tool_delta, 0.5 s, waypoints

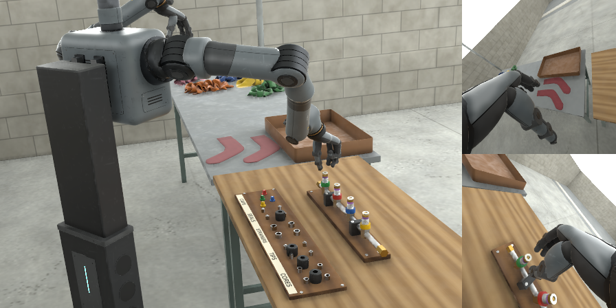R 269 704 1815, 0 100 0, 78 0 62, 31, tips 17 22 124, 26 70 125, 6 70 124, -13 40 67. L -217 310 2186, 0 100 0, -61 0 -79, 96, tips 17 13 122, 29 -106 123, 6 -107 125, -18 -107 121. Base. Camera 841, -2 34 94, 100 7 0

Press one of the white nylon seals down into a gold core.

R513506510499500499485t500507500i499490500m500491500r500501500 L500500500 B500500500
